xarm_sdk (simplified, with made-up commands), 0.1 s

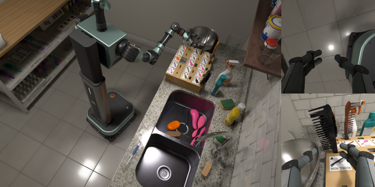R 660 -460 1071, 25 -92 -31, -97 -26 -3, 59, tips 0 -38 146, 12 38 146, -12 38 147. L 131 353 385, 7 13 -99, -2 -99 -13, 32, tips 0 25 145, 12 -24 147, -12 -23 146. Base. Camera -628 -878 2193, 44 33 -84, 65 -76 4
right.set_servo_cartesian([660.4, -460.3, 1070.8, -174.1, -72.1, -80.8])
right.set_gripper_position(396)
right.move_thumb(0.0, -38.0, 145.6)
right.move_index(11.5, 37.6, 146.4)
right.move_middle(-11.5, 38.0, 146.5)
left.set_servo_cartesian([131.4, 352.5, 385.3, -172.3, -4.1, -2.0])
left.set_gripper_position(217)
left.move_thumb(0.0, 25.4, 145.3)
left.move_index(11.5, -24.4, 146.7)
left.move_middle(-11.5, -23.3, 146.4)
base.move(0.0, 0.0, 0.0)

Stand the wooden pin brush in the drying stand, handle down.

right.set_servo_cartesian([661.6, -463.7, 1074.3, -167.9, -56.4, -82.4])
right.set_gripper_position(414)
right.move_thumb(0.0, -40.0, 145.4)
right.move_index(11.5, 38.2, 146.4)
right.move_middle(-11.5, 39.0, 147.2)
left.set_servo_cartesian([131.5, 352.4, 385.4, -172.3, -4.1, -2.0])
left.set_gripper_position(218)
left.move_thumb(0.0, 25.5, 145.3)
left.move_index(11.5, -23.9, 146.7)
left.move_middle(-11.5, -24.0, 146.1)
base.move(0.1, 0.1, 0.0)
